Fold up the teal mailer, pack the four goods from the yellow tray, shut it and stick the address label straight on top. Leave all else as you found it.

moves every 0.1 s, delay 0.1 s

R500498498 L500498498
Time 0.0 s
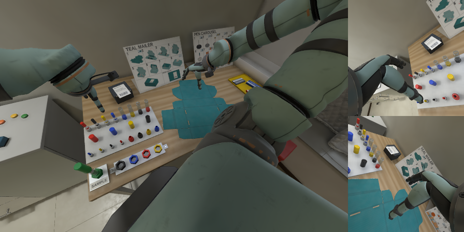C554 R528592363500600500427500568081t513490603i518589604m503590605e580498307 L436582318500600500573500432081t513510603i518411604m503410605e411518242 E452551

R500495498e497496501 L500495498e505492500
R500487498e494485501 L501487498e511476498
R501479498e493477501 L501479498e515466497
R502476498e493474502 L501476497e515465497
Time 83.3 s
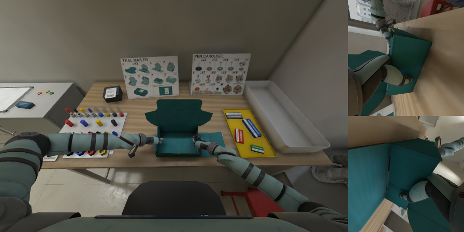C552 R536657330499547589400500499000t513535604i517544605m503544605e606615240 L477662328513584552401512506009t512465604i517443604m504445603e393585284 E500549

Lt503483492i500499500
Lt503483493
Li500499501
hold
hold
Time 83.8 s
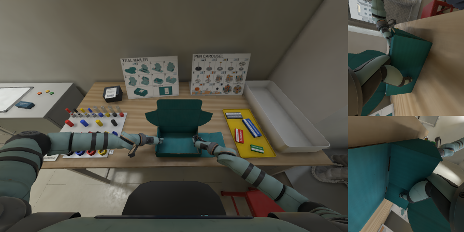C552 R536657330499546589400500499000t513535604i517544605m503544605e606615241 L477662328513585551401512506009t511465604i517443604m504444603e393585285 E500549

L501511501m500499501
L501512501t503483493
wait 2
R500500502500500500500 L500500502500500500500t504484493
hold
Lt504482493i500503499m500504499
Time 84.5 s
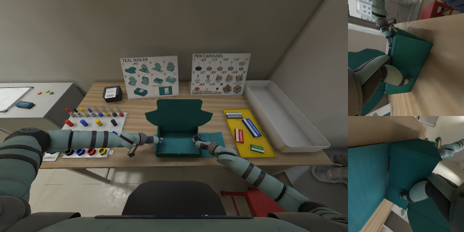C552 R536656330499547588400500499000t513535604i517544605m503544605e606614240 L476661328512587548401511504008t512463603i517443605m504443604e394583286 E500549

hold
hold
L501502499
R500502500t506525487i499487494m501490494 L501508499504503498500
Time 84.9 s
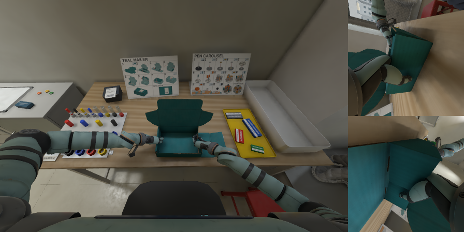C552 R536656330499547588400500499000t513535604i517544605m503544605e606614240 L477661328512586550401511505007t512463604i517444604m504444604e394584286 E500549

R501503499502501500500t505523489i499489495m501491495 L501515499507504498500
R501503500t505521490 L501516498506503499500
R500503501t505520491m499490495
R500500501500500500500t504519492 L500500502500500500500
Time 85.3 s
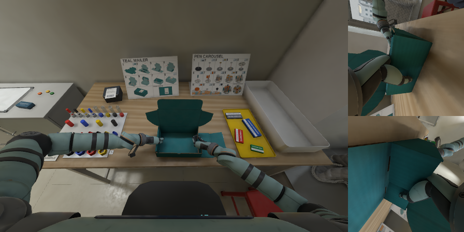C551 R536657331499545589400500499000t513535604i517545605m505544605e605615240 L477662329514585551401513506007t512464604i517445604m504445604e393585286 E500549

Rm500491495
Rt505520491m502494497 Lt503483493
R500500500 Lt503482493i500503499m500505499
R500500500
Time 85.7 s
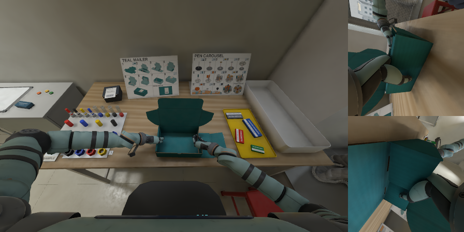C552 R536656330499546589400500499000t513535604i516545605m502544606e606615239 L477661328513586549401512505006t512463604i518444604m504444604e394584285 E500549

R501500500t505526486i500484492m502490494 L501500499503502499500t504475489i500508498m500507498
R502501500t505528485i500482491m502489494 L503500499504504499500t504470484i499511497m500509497
R503501500m501488493 L505500500506505499500t504469483i499511496m500510496
R504501500m498485490 L506500500506505498500t504467483i500510497
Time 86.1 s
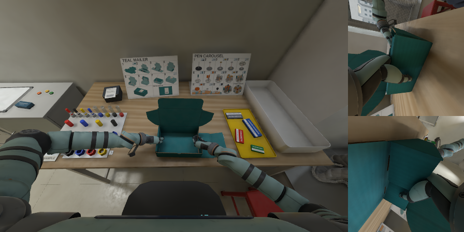C552 R537656330499545589400500499000t514535604i517545605m507544606e606615239 L478661328514585551401512508004t512463605i517446604m504446604e394584285 E500549

R504502500 L506500500505504498500m500508497
Rm501489493 L505500500
L504501500504502499500
Rm500487492
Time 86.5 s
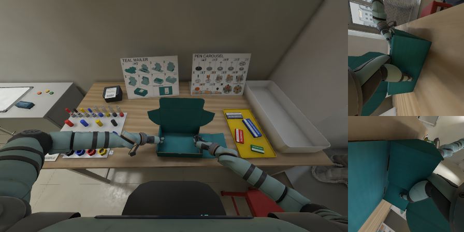C552 R538656330499545589400500499000t513535604i517545605m506544605e607614239 L479661329516583553401513510004t513463605i518447604m504446605e394585286 E500549

R502502501t505528484m498484490 L503501499
Rm499486491 Lt502470485i499507498m500507497
Rm501489494 L504503500t501472487i499505498m500506497
L505505500503503499500t501474488i499504499m500505498
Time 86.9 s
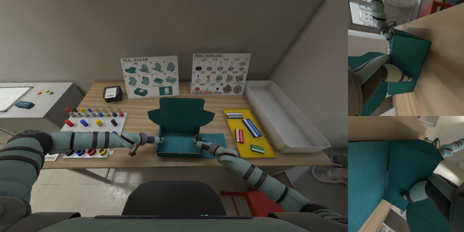C552 R538656330499545589400500499000t513535604i517545605m503544605e607614239 L479661329516583553401512510004t513463605i518446604m504446605e395585286 E500549

Rt505527485m501488493 L506507500t503475489
Rm498484490 L506508501t503476490i500503499
Ri499482491m500486491 L506510501504502499500m499504498
Rm502490494 L506511501t503477490
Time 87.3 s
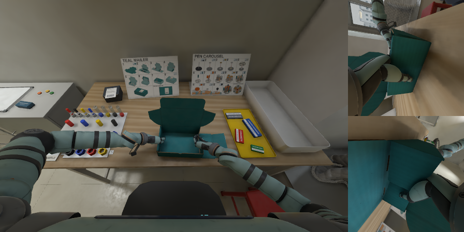C552 R538656330499545589400500499000t513535604i517545605m503544605e607614239 L480662329517583552402513511005t511464605i518447604m504447605e396585287 E500549

Li500502499
Ri498483492m501489494 Lt504477491
Rm500486492
Rm499485491
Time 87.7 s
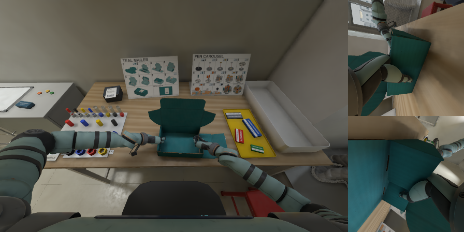C552 R538656330499545589400500499000t514535604i519545605m506544606e607614240 L480662329517584552402513511005t510465605i518447604m503447604e396585287 E500549

Rt502515493i499490496m499491495 L504509501t502487496i500501500m500502499
R502501502t500501499i500499499m502498499 L504507501t500499500i500500501m500501500
R501500502t500499500i500501500m502501500 L503505501t500501500i500499500m500499500
R501500501t500499500i500502500m501502500 L502503500t500501500i500498500m500498500
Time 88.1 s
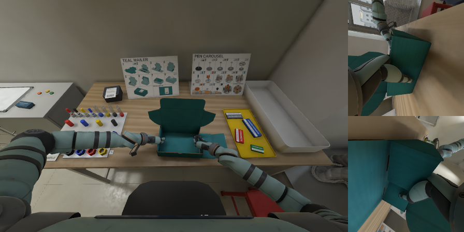C552 R538656330499545589400500499000t514534604i519546605m505544606e607614239 L480662329518583552402513512008t510467606i518447604m503447604e396585287 E500549

Rt500499500i500502500m501502500 L501500499503501500500t500502499i500497500m500497500
R500499500t500498500i500502500m501502500 L500499499i500497500m500496500
Rt500491500i500507500m500509500 L499494498502500500500t500510498i500491501m500492500
R500497499501500500500t499484500i500512500m499512499 L499487497501499500500t502516497i500484501m500487501
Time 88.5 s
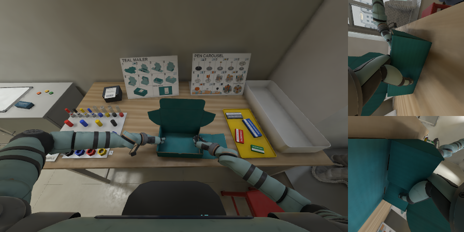C552 R537656329499546589400500499004t514532604i518549606m507547606e606614238 L480661328518583552402514513014t510470606i518443604m503443604e395585285 E500549

R500491496t499481500i500516500m499512499 L499478497499499501500t502520498i500480501m500483501
R499481493t499482500i499517500m498514500 L499471497496499503500t502519500i500479501m500482501
R499474490t500484500i499516499m498516500 L499468497495498504500t501514501i500487501m500486500
R500470489m498514500 L500467496495497503500m501494500
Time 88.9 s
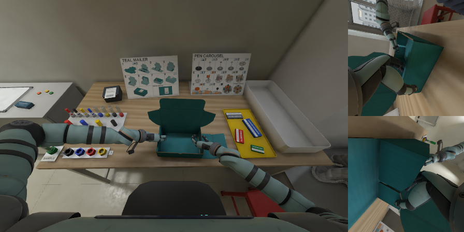C552 R537651327499545589400500499042t513511604i518568606m505564605e607614236 L479651327515586549401511510058t513492604i518418606m503423606e393577288 E500549

R502474490497502501500t500494500i500505500m499509500 L505473497493496503500i500501499m501500499
R506486493491505503500 L514486499490492502500m500503500
R509494496486507504500 L522497500488488501500i500503499m500504500
R511496497485509505500 L524500501487487501500i500503500
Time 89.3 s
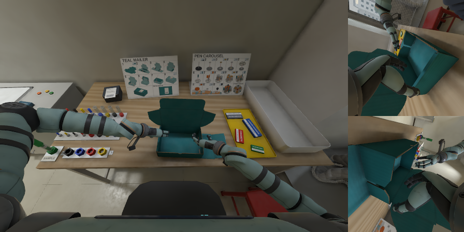C552 R539642324502553585400497505060t513503604i518575605m504575605e610612233 L483643326507592539400508499065t513497605i518418605m503422605e395565295 E500549

R512497497485509505500 L524500501487487501500i500504500m500502500
R511497496484508504500 L524501501488487501500i500504500
R511497496484508504500e502497504 L523505500488488500500
R511497496485509505500 L521513500489488500500i500502500
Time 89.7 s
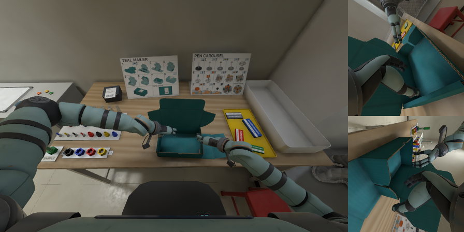C552 R544642322508573568402493519060t513503604i518575605m504575605e611611234 L493644326499598521403504477061t513497605i518423605m503424605e406566301 E500549

R510497496484509505500 L518523500490488499500
R511497496484508504500 L516534501492489498500
R511497497485508504500 L512538501494491497500
R511497497485508504500 L508533500496493498500
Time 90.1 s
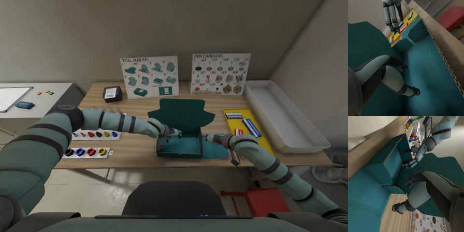C552 R549642320510586550406492532060t513503604i518575605m504575605e613609236 L501655326498600507407501462061t513497605i518424605m503424605e416576303 E500549

R511497497484509504500 L504526500498496499500
R511497497484509504500 L501519500
R511498497484508504500 L499511499
R512499498484508505500 L498511498
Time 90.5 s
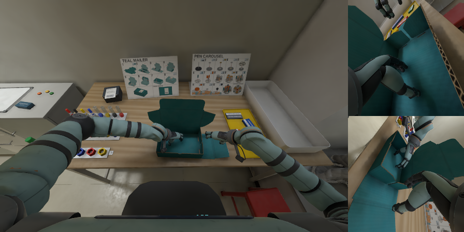C552 R554642318509596527411495546060t513503604i518575605m504575605e617604241 L504666327500600502410501456062t513499604i518424605m503425605e421585301 E500549

R514500499486509506500 Lt500497500
R515501499488510508500 L497511499m501498501
R517502498490512509500e505496489 Lt501496500
R519503498492512510500 Lt501495501
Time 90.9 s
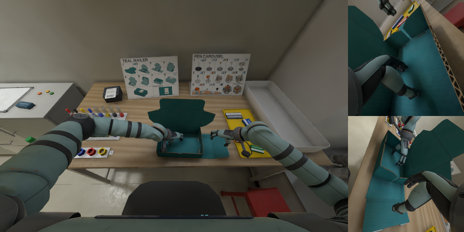C552 R561642317499600503420497560060t513503604i518575605m504575605e620599243 L504666327500600502410501455062t512499604i518424605m503425605e422585302 E500549

R519503498492512511500
R519503499492512511500 Lt501495501m501497501
R519504499492513510500 Lt501494501
R519504499492513510500
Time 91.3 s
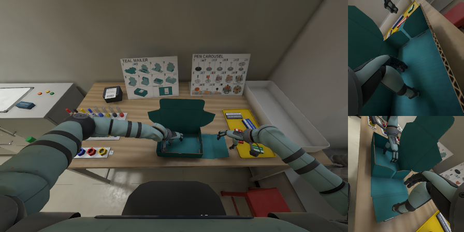C552 R569644315482598492434493575060t513503604i518575605m504575605e622598237 L504666328500600502410501455062t512499604i518424605m503425605e422585302 E500549

R519504498492512510500
R520504498491512510500 Lt502493501
R520504499491512511500 Li501501501m501497502
R519504498492512511500
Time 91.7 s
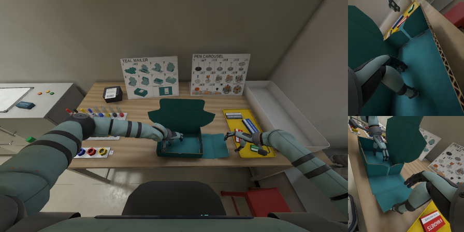C552 R578646314464592485451495587060t513503604i518575605m504575605e624596233 L504666328499600502411501455062t512499604i518424605m503425605e422585302 E500549

R518504498492513510500 Lt502492501m501496502
R519505498492513510500
R515504499494510508500 Lt501494500m500499500
R507502500497504504500 Lt500492500i500503500m500502500
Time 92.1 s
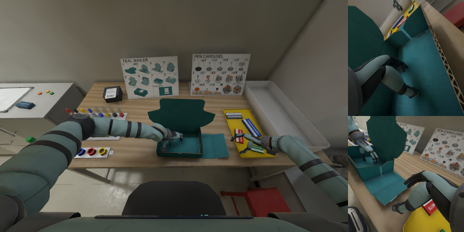C552 R585648313448584483467498595060t513503604i518575605m504575605e624596229 L504666328500600503410501455062t513498605i518424606m504425605e421585302 E500549

Lt501487500i500506500m500504500
Lm500503500
Lt501489501i500505500m500502500
Lt501491501i500503500m500501500
Lt501493500i500502500
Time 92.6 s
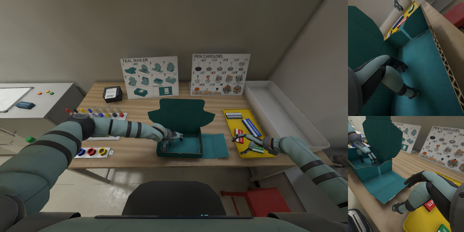C552 R587649312444581483471499596060t513503604i518575605m504575605e623596228 L504666328500600502410501455062t512499604i517424605m503426605e421585302 E500549

R499498500 Lt501494500i500501500m501500500
Lt501495500
hold
Lt501496501m500500501
hold
R499501502 Lt501497501i500501501
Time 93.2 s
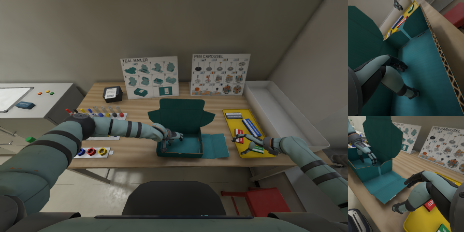C552 R587648312444581483471500596060t513503604i518575605m504575605e623596228 L504666327500600502410501456062t512499604i517424605m503426605e422585302 E500549

R499514507499500500500
R499529512 Li501500500
R499537514 Lt501495500i501501500
R498537513 Lt501492500i501503500m501501500
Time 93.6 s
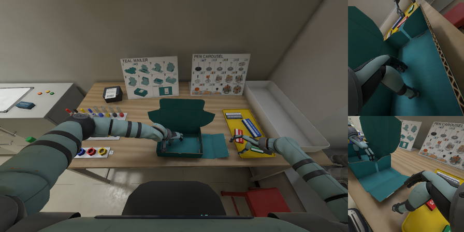C552 R587657316444581483471500596060t513503604i518575605m504575605e620600232 L504666328500600502410501456062t512499604i517425605m503426605e421585302 E500549

R492523509
R484507504 Lt501493500i500502500m500500501
R481501501 Lt501495501
R480499500 Li500501501m500500501
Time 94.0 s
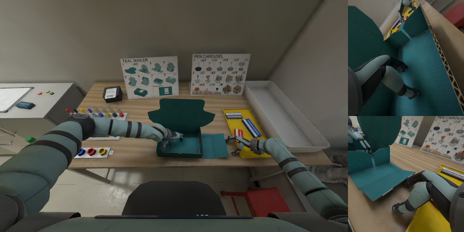C552 R583665319444581483471500596059t513503604i518575605m504574605e615607237 L504666328500600502410501455062t512499604i517424605m503426605e421585302 E500549

R484486500499500500500i500501500m499503501 Lt501496501
R488471501e510491495 Li501500500
R487465501m500501500 Li501501500
R484466501 Lt501493500i501502500
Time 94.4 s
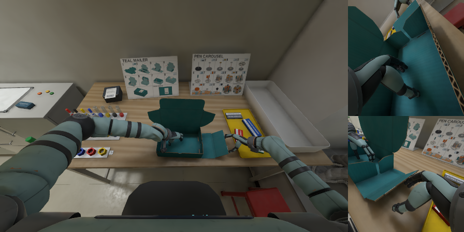C552 R576657319444581483471500596061t513503604i518575606m503576606e617605235 L504666327500600502410501456062t512500604i517425605m503426605e421585302 E500549

R483473502504497498500m500499499
R484481502508493496500 Lt501494500i500501500
R486486502511490495500
R488488502512489494500 Lt501496500
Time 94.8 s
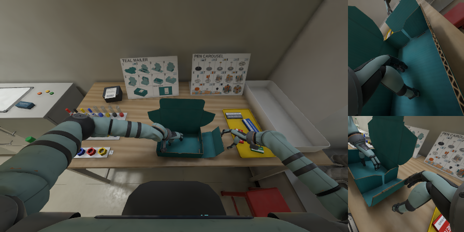C552 R570647319449585486464494593060t513503604i517576605m503575605e620601235 L504666327500600502410501456062t512499604i517424605m503425605e421585302 E500549

R488490502513489494500i501500499 Li500501500
R488492503513489494500 Lm500499500
R489494503513489495500
R489495503513489496500i501501500 Lt501497501
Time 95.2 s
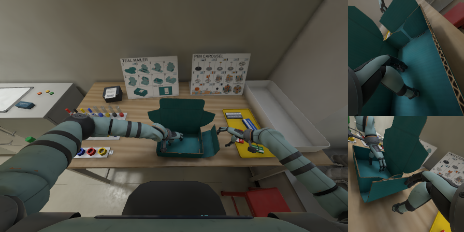C552 R566644320458591495450482585060t513503604i517575605m503575605e619602236 L504666327500600502410501456062t512499604i517424605m503425605e421585302 E500549

R489495503513488496500
R490495503513488496500
R490496503513489497500
R489497503514488498500 Li501500501
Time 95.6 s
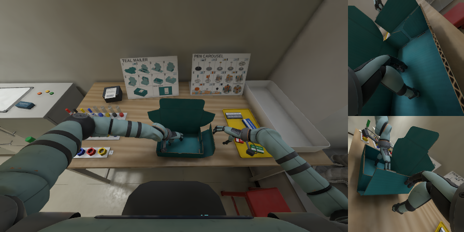C552 R561641322464593508433468567060t513503604i518575605m503575605e617605236 L504666327500600502410501456062t512500604i517424605m503426604e421585302 E500549

R489497504514488499500i501501501
R490498504513488499500
R490499505513488499500 Lt501495500i501501500
R490499505513488499500 Lt501492500i501503500m500501500
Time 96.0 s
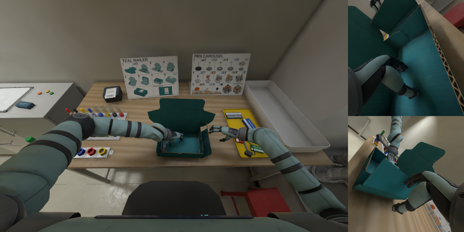C552 R557641324464591522422458546060t513503604i518576606m503575605e613608237 L504666327500600502410501456062t512499604i517424605m503425605e421585302 E500549

R489498505513488499500 Lt501491500i501504500
R489499505513488500500 Lt501493501i501503501
R487500505512488501500 Lt501494501i501502501
R485500506512487502500 Lt501495501m500501501
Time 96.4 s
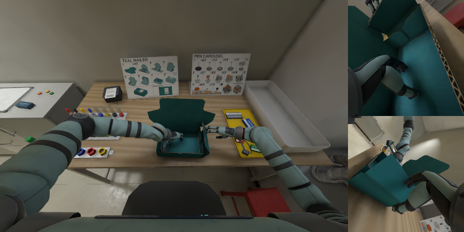C552 R552640326459585532415451521060t513503604i518575606m503575605e609612239 L504666327500600502410501456062t512499604i517424605m503425605e421585302 E500549

R484500507512486502500 Li501501500m500500501
R483501507511487502500 Lt501496501
R480505506510489501500i500501499 Lt501495500
R477510505509491499500
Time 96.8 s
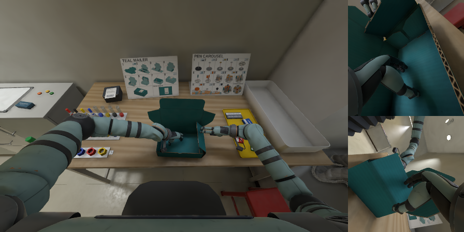C552 R545641329449577538416447494060t513503604i518576606m503575605e603615245 L504666327500600502410501455062t512499604i517425605m503426605e421585302 E500549

R476515504505496495500
R478518502502501490500i500501500 Lt501496500
R485518500502504486500e491506496
R491516499504505484500
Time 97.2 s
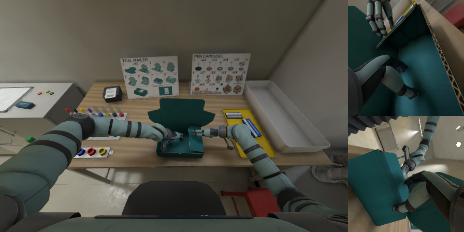C552 R536647330453578541412454486060t513503604i518576605m503575605e597618249 L504666327500600502410501456062t512499604i517424605m503425605e421585302 E500549

R498516497505504488500 Li500501500
R503518495505502495500i500499500
R505520494506500498500
R505519494506500499500 Lt501497501m500499501
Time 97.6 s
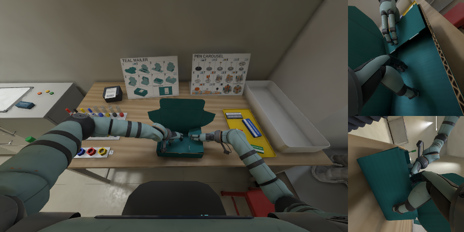C552 R536656328468581550405470488061t513503604i517577605m503575605e594621245 L504666327500600502410501456062t512499604i517424605m503425605e422585302 E500549

R503516496503500500500i500498501
R499513499501499501500
R498509501i501498501
R498509501
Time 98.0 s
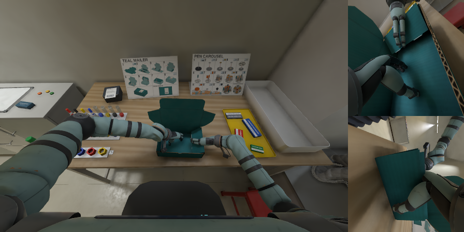C552 R536661327467579553406470487061t513503604i517576606m503575605e592623241 L504666328500600502410501456062t512499604i517424605m503425605e422585303 E500549

R498510502i501498500
R498511502501500499500 Li501501500
R498512502
R498513503503500500500
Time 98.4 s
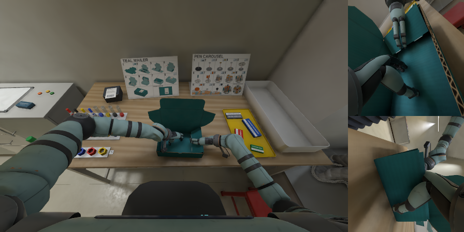C551 R536662327469581550405471488060t513503604i518575606m503575605e592622243 L504666328499600502410501455062t511498604i517424605m503425605e422585303 E500549

R498513503
hold
R499512503504500501500i500501500
hold
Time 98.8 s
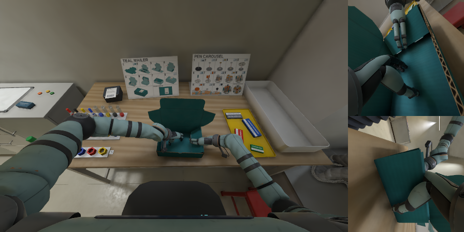C551 R535662327470581550405472488060t513503604i518575606m503575605e592622244 L504666328499600503410500455061t511498604i518424605m503425605e422585303 E500549

hold
hold
R501507502
hold
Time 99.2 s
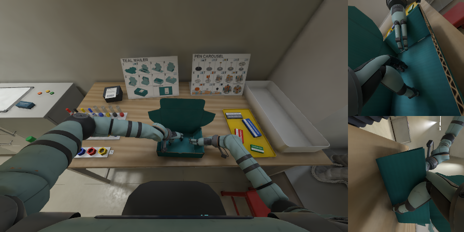C551 R535663327470581551405472488060t513503604i518575606m503575605e591623243 L504666328499600502410500455061t511498604i518424605m503425605e422585303 E500549

R501507502503500501500t500501501i500498500m500497501
R503507501503501499500i500496500m500495501
R505506501502502496500t500501500m500495500
R506506501502503495500t500498500i500496500m500495500
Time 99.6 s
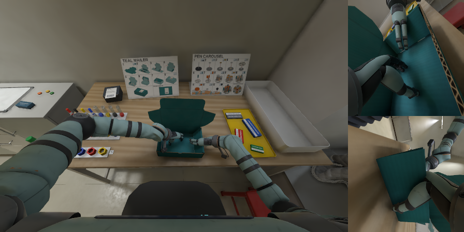C552 R536663327474582552404476490057t513503605i518573606m503572606e592623242 L504666328499600502410500456061t511498604i518424605m503425605e422585303 E500549

R506506500503503496500i500496500m500495500
R505505500503502497500i500496500m500495500
R505504500502502498500t500499500i500496500m500495500
R505504500502501499500t500499500i500495500m500495500
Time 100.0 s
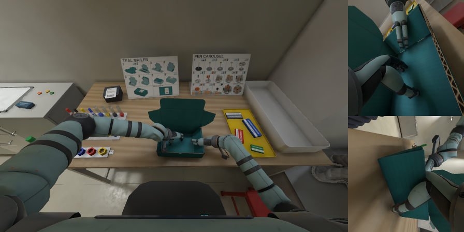C552 R538663327483584552401484495053t512501605i518568606m503566605e592623241 L504666327499600502410500456061t512498604i518424605m503425605e422585303 E500549

R504503500503501498500t500499500i500495500m500495500
R505501500503502496500t500499500i500495500m500495500
R505498500502503495500t500498500i500494500m500495500
R505496500502503494500i500494500m500495500
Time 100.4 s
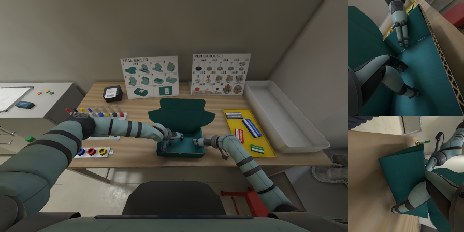C552 R539663327491584553400490499049t512500605i518563606m503560606e592623239 L504666327499600502410500456061t512498604i518424605m503425605e422585302 E500549

R505495500502503495500i500493500m500494500
R503496500501502498500t501503500i500497499m500499499
Rt501515501i499491498m500496498
R500498501t501526499i499485495m500493496
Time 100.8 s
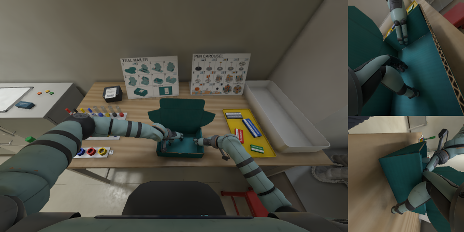C552 R540662326498584554400496503045t513501605i518558606m503557606e591623238 L504666327499600502410501456061t512499604i518425605m503425605e422585302 E500549

Rt502530496i499482493m500491496
Rt501521496
Rt502521492i499476492m501484497
Rt501515493m501485498
